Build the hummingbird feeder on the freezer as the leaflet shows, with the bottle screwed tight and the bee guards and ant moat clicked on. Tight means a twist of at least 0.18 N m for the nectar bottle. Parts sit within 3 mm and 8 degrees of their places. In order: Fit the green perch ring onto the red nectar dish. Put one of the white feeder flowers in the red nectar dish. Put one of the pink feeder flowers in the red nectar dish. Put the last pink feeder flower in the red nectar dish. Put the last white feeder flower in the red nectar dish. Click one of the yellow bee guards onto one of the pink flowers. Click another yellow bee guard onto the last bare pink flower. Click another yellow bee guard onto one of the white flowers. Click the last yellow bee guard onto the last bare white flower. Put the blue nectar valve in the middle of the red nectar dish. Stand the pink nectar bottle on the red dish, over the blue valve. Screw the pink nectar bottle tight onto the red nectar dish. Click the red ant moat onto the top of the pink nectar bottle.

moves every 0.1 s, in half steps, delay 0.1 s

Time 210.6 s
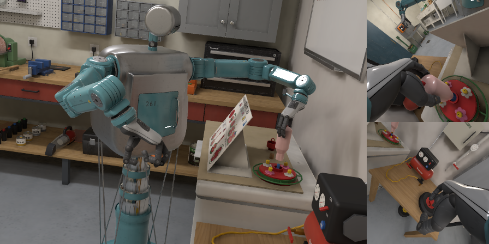C517 R486604478500600500600500502026t516518607i516575608m506544574e426576531 L618616624500600500559500581047t515489625i524426625m506426625e595564699

L500512500
L498512498
L498510498
L500510498
L500512498
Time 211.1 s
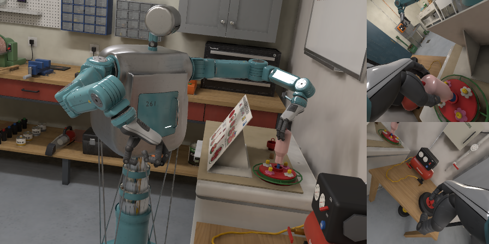C517 R486604478500600500600500502026t516518607i516575608m506544574e426576531 L618619624500600500559500581047t515489625i524426625m506426625e595565699

L500512498
L500510500
L500510500
L500510500
L500512500
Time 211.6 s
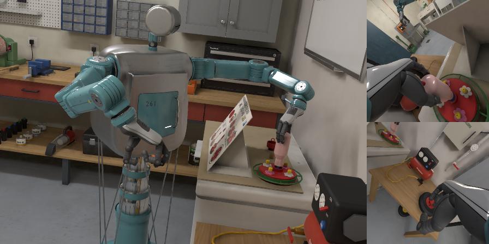C517 R486604478500600500600500502026t516518607i516575608m506544574e426576531 L618623623500600500559500581047t515489625i524426625m506426625e595566698

L500512500
L500510500
L500510500
L500510500
L500500500
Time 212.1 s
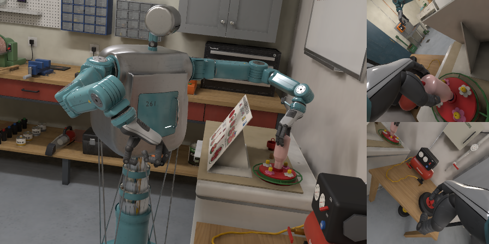C517 R486604478500600500600500502026t516518607i516575608m506544574e426576531 L618625623500600500559500581047t515489624i524426625m506426625e595567698

hold
hold
hold
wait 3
L502498502
L502496502
